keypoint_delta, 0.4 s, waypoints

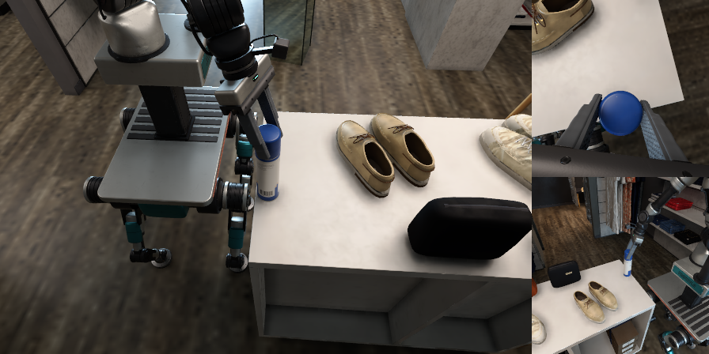R 1 491 465, 29 95 -14, -42 0 -91, 55. Camera 679, -1 79 61, 100 1 0

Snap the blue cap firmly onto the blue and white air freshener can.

R500501500513500530485500470
